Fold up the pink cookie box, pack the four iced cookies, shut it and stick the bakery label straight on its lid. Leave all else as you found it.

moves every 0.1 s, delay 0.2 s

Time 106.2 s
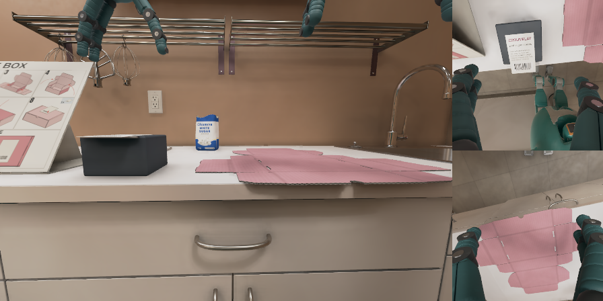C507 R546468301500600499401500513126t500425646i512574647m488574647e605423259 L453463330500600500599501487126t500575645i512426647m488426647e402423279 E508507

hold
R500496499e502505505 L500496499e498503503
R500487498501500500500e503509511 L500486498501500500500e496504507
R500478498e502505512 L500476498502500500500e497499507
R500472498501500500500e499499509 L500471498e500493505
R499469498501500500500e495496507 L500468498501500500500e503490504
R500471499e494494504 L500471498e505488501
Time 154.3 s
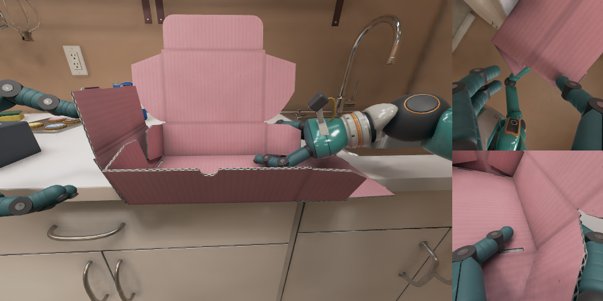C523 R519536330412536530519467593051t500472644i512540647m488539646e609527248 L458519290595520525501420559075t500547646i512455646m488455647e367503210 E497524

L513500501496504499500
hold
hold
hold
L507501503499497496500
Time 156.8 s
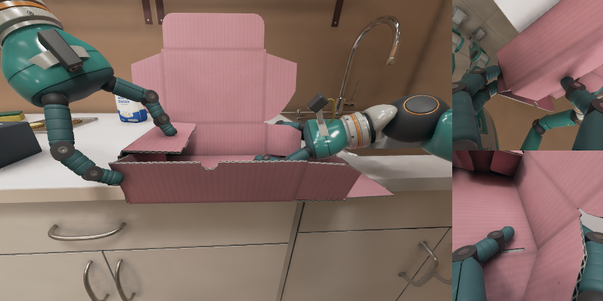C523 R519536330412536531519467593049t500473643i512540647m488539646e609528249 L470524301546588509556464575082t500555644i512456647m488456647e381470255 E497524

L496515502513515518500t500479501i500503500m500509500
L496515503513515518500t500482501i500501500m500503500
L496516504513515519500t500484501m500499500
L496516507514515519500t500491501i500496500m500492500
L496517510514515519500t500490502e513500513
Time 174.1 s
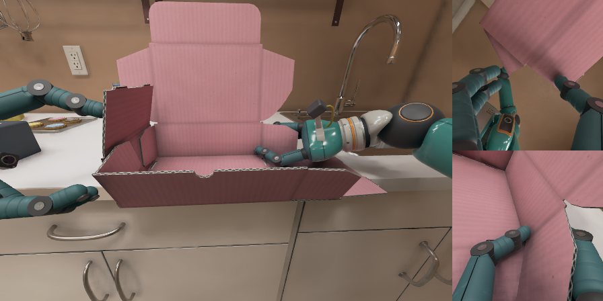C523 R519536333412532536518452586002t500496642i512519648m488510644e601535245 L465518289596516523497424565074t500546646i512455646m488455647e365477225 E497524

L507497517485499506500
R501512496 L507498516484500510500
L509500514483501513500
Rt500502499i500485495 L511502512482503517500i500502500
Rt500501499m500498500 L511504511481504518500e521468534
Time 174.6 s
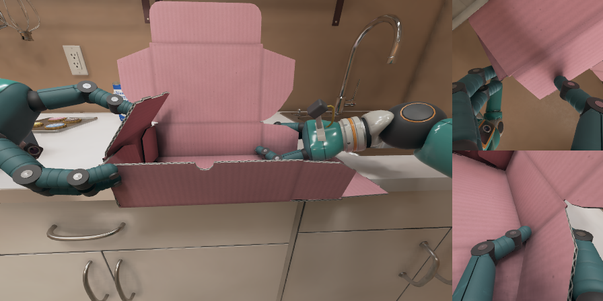C523 R519536332412532536518452586001t500497642i512520648m488510644e601535245 L469517296594529520501441581074t500546645i512453646m488455647e368472233 E497524

R501511496501500500500 L510506509480503518500i500503500
L508508508478502518500i500504500
Rt500500499i500485495m500498499 L507509507477502517500i500504501
Rt500499500i500486495m500499499 L504508505482501513500i500505501
L502505503491500507500t500501500
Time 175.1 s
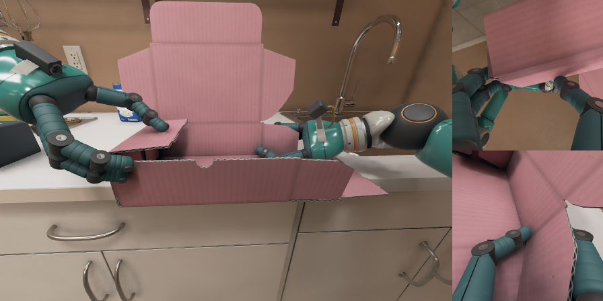C523 R519537332412532536519453586001t500497642i512520648m488510645e601536245 L473521300578562496520482596074t500546645i512453646m488455647e382454253 E497524

Ri500487496m500499500
Ri500486496 Li500505500
hold
hold
L501504503493499501500
Rt500498501i500487496m500499500 L500508506483498503500
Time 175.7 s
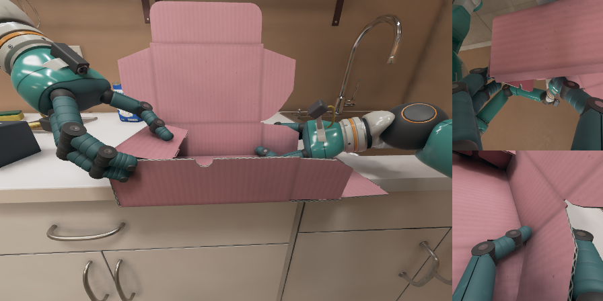C523 R519537332412532536519453586002t500497642i512520649m488511645e601536245 L474522301574566491520491597074t500546645i512455647m488455647e385452256 E497524

L500508506484498502500
Rt500497501m500500499 L500505504492499501500t500502500
Rt500496501i500488496m500501500 L500503501i500504499
hold
hold
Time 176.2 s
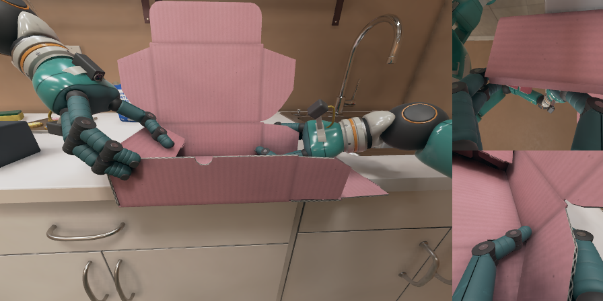C523 R519537332412532537519453586002t500497642i512520649m488511645e601536244 L473524302573566481518508598073t500546645i512455647m488455647e389453260 E497524

Rt500497501m500499500 L498503496507506505500
Ri500487496 L496504491515513511500
L496504491519516514500i500501500
L495505493519515514500
L495504495518515513500t500498501i500500501
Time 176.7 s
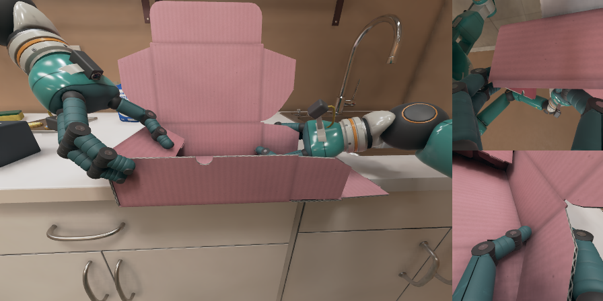C523 R519537332412532537519453586002t500497642i512520649m488511645e601536244 L473524301566573483526499597075t500548645i512457646m488455647e390450260 E497524

L496504497518515513500
L496504500519516514500t500496501i500500501e516474500
Ri500488496 L496504501519516514500i500499500
L496503502519515514500t500495500i500499500
L495505503518515514500
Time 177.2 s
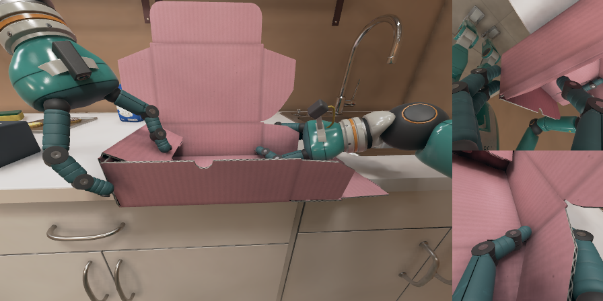C523 R519537332413532537519453586002t500497642i512520649m488511645e601536244 L469527299539592499558476578076t500549646i512456647m488455647e397435259 E497524

L495504505518515514500t500495499e515485502
L495504507518515514500t500495499e509494503
L495503510519515514500t500494499e506501505
L496501514519515514500
L496502515519515513500
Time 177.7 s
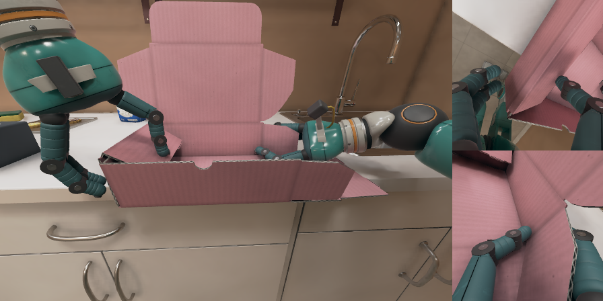C523 R519537332412532537519453586002t500497642i512520648m488511645e601536244 L466529302518595524583472549074t500547645i512456647m488455647e403429260 E497524

L496502516519515513500
Rt500496501m500501500 L496503518518514513500
L497502521517513512500t500498501
L498502523517513512500e502515510
Rt500497501m500499500 L498502522516512511500e499518510
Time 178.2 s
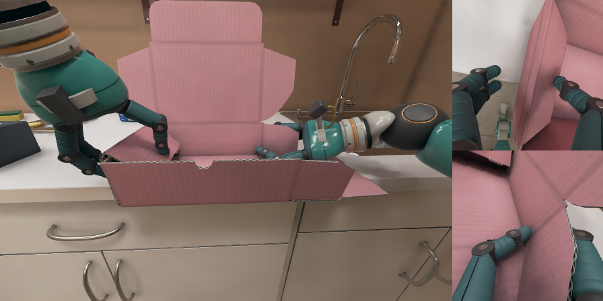C523 R519537332412532537519452586002t500497642i512520648m488512645e601536244 L464529312506585553597483516072t500545645i512456647m488455647e407430264 E497524

Rt500498500i500487496 L498502514511508507500t500499500
Rt500499500m500498499 L499502505t500499500
hold
hold
Rt500498500 Lt500499500
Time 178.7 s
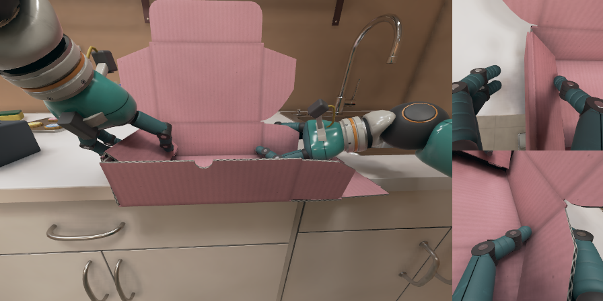C523 R519536332412532536519453586002t500497642i512520648m488511645e601535245 L463528319505574567600494499073t500545646i512456647m488455647e407435266 E497524

L500502502500500501500i500505500m500506500
L500502503502502502500t500499500i500512500m500512500
L501502504504503503500t500499500m500512500
Rt500499500i500486496m500498500 L501502505505504503500t500500499i500512500m500512500
Ri500486495 L502503506504503503500t500498500i500500499m500500499e498511504
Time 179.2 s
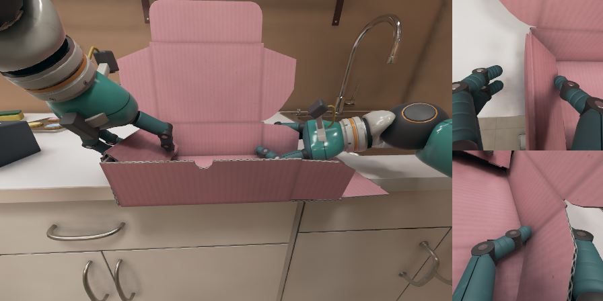C523 R519536332412532536519453586002t500497642i512520648m488511645e601535245 L463529319505573568600496497066t500546646i512463647m488462647e407436267 E497524

L502506508502502502500t500493500i500500499m500500499e497514505
Rm500499499 L501509509t500488500i500503499m500503499e499514505
Ri500487496 L500511506t500485499i500508499m500508499
Rt500498500 L500509502i500507499m500507499
L499511501t500485497i500511498m500510498
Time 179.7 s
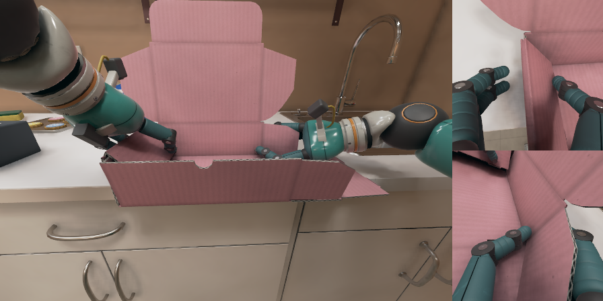C523 R519537332412532536518453586001t500497642i512520648m488511645e601535245 L464531323505570571600500493053t500540645i512469646m488469646e406442269 E497524

Rt500499500i500486496 L498512501t500485498i500510499m500509499
L497514501t500487498i500508499m500508499
L495514500
L494514500m500502500
hold
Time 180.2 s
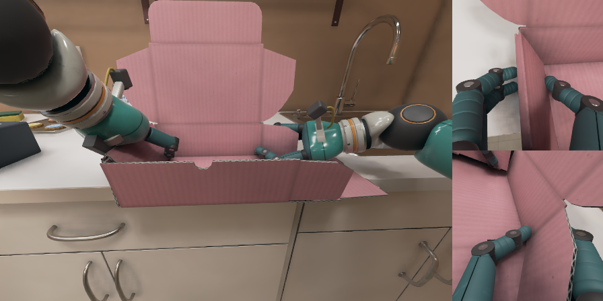C523 R519537332412532536519452586001t500497642i512520648m488511645e601536245 L465534323507569572600498492033t500530643i512480645m488481644e406445270 E497524

Ri500487496m500499500
R500511498t500498501
Rt500497501
Ri500488496m500499500
Rt500496501m500501500 L494511500t500490499
Rt500495501i500489496 L494507500i500504499m500502499
L494502500
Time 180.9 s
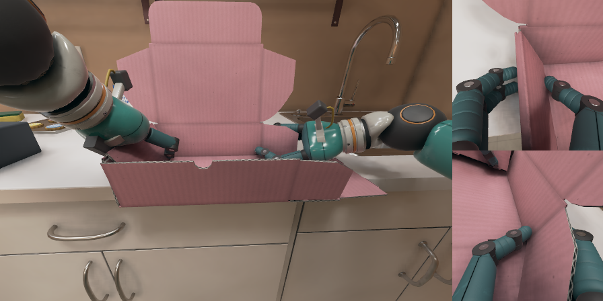C523 R519537332412532536519453586002t500497642i512520649m488511645e601536245 L465534323507569572600498493033t500530643i512480645m488481644e406444270 E497524

L495498500
Rt500498500i500488496m500499499 L495495501m500501500
Rt500500499i500486496m500497499 Lt500488497m500501500
Rt500502499i500485495m500496499 L496498501t500483496i500506499m500505500
Ri500484495m500495499 Lt500483496
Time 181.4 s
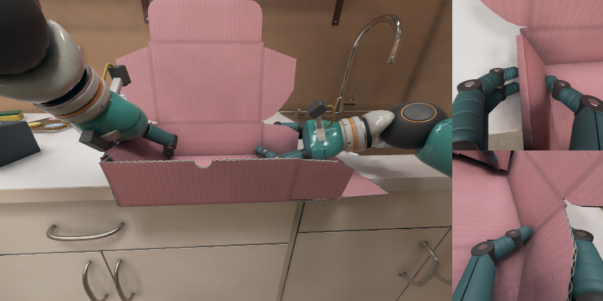C523 R519536332412532536518453586002t500497642i512519648m488512645e601535245 L465532323506570571600499493033t500532645i512482645m488483644e406442269 E497524

Rm500496499 Li500506499m500505499
Rt500503499 Lt500483496i500507499m500505499
Rt500501499m500497499
Ri500485496m500498500
Rt500499500i500486496m500499500
Ri500487496
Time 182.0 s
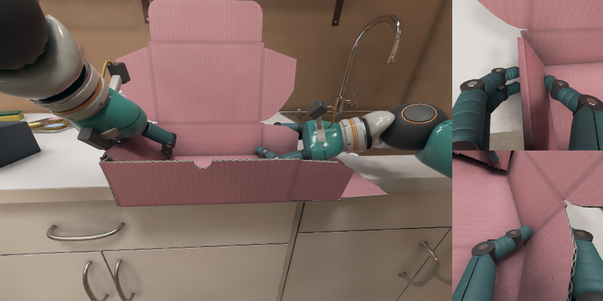C523 R519537332412532537519453586001t500496642i512519649m488510645e601536244 L465532323505570572600500493029t500530645i512483646m488485645e406442269 E497524

Rt500498501i500488496m500500499
Rt500497501m500501500
Ri500489496
L500500501500500500500
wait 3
L500500501
hold
hold
Lt500483495i500510497m500508498
Lt500485496i500508497m500507498
Rt500499500i500487496m500499499 L499501501t500494499i500504499m500503499
L497501502t500501500i500499500m500499500
Rm500499500 Lt500502500i500498500m500498500
Rt500499500i500486496m500498500 Lt500502499i500496500m500496500
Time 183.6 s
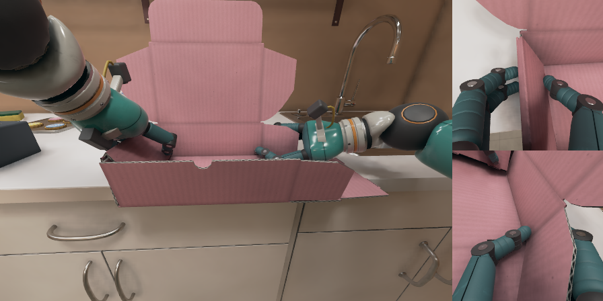C523 R519537332412532537519453586002t500496642i512519648m488511645e601536244 L465532323505570572600500493031t500531646i512482646m488484645e406443269 E497524

Rt500501500 L499501501t500502499i500495500m500495500
Rt500499500 L500501501t500507500i500486501m500485501
Ri500487496m500499500 L500503501t500508500i500487500m500486501
Rt500498501i500488496m500499500 L501507501t500507500i500490500m500489501
Rt500497501m500501500 L502511501t500504500m500494500
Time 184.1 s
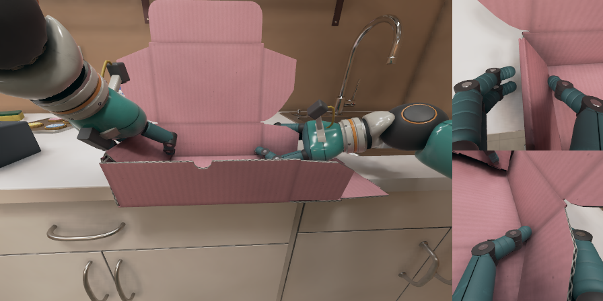C523 R519537332412532537519453586001t500497642i512519649m488510645e601536244 L464532323505570572600500493052t500540645i512470647m488471646e406443269 E497524

Ri500489496 L504512500m500497500
Rt500496501 L504510500
L504512500t500499500
Rt500497501i500488497 L504513501501499501500
Rt500499500i500487496m500499499 L504514501t500498500
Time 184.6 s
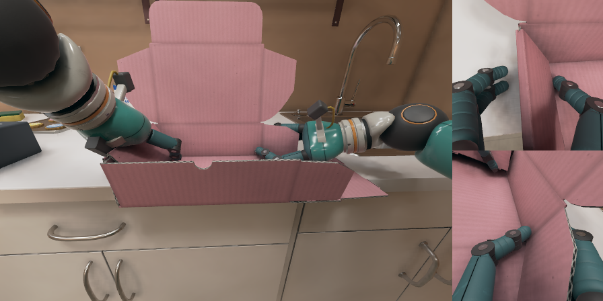C523 R519537332413532537519453586002t500496642i512519648m488511645e601536245 L466535323506571570600499493061t500544645i512466646m488465646e407445271 E497524

L504514501t500497500
Rt500498501m500499500
L503514501t500497500m500501501
Lt500497500
Rt500497501i500487496
Rt500496501i500488496m500499500 Lt500497500
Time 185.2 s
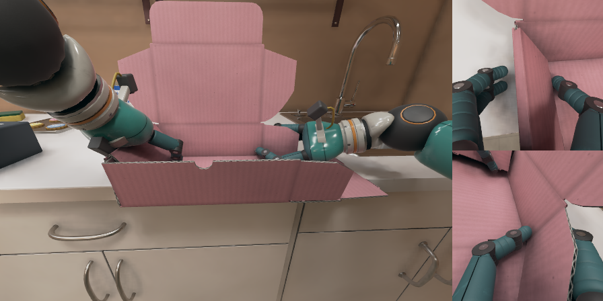C523 R519537332413532536519453586001t500497642i512520649m488511645e601536245 L466535323507571570600499491060t500542645i512466646m488464646e407445271 E497524

Rt500495502i500489497m500501501
Rm500501500 Lt500499500i500504500m500504501
L502513501i500505500m500505501
Rt500494502i500490497m500501500 L501512501t500501500
L501511501t500499500i500505500
L501510501t500499500i500505500m500505500
L500509501t500499500i500505500
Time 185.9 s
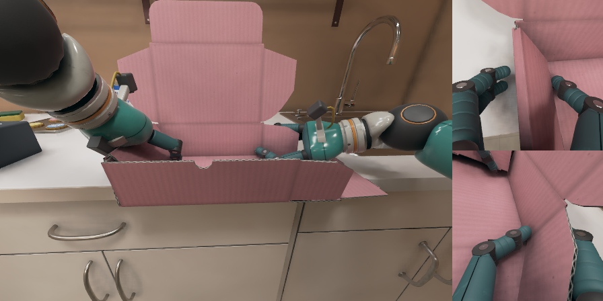C523 R519537332413532536519453586002t500497643i512520649m488512646e601536245 L466535323506571570600499491058t500542646i512470646m488465646e407445271 E497524

L500508501i500505500m500500501
L499507501i500505500m500499500
Rt500495501 L499506501i500505500m500499500
Rt500496501i500490497 Li500505500
Ri500489497 Lt500499500i500505500
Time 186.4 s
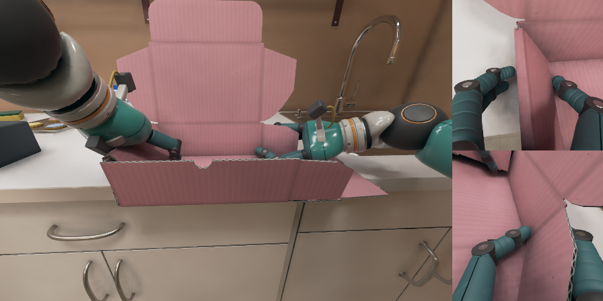C523 R519537332413532537519453586003t500496643i512520649m488512646e601536245 L465535323506571570600499492054t500543646i512477646m488466647e406445271 E497524

Rt500498501i500488497m500499500 Li500505500
Ri500488496m500498499 L500506501t500496500i500502500m500503500
Lt500489499i500505498m500507499
Rt500497501m500499500 Lt500483498i500509496m500511498
Ri500489497m500501500 Li500511496m500510498
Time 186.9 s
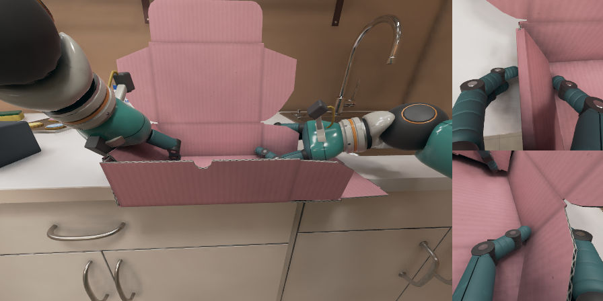C523 R519537332413532537519453586002t500496643i512519649m488511645e601536245 L465535323505571570600500493049t500541646i512481647m488468646e406445271 E497524

Rt500496501i500490497 Lt500485497i500515495m500511498
Li500517495m500509499
Lt500487497i500518494
Rt500497501i500489497 Li500519494m500505499
Rt500498501i500488496m500499500 Lt500487497i500519494
